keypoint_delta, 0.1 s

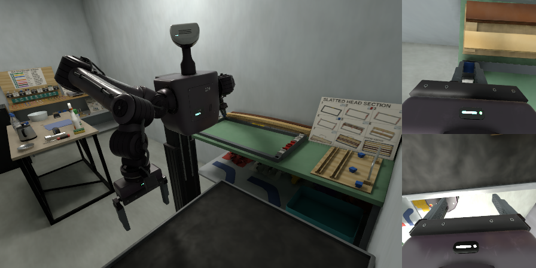R -183 398 411, 0 100 0, -73 0 -69, 110. L 162 588 1752, 27 93 26, 69 1 -73, 24. Base. Camera 1441, -4 40 91, 100 9 0

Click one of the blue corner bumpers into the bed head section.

R500500500500500500500500500 L500503500484501518517501483 B500500500
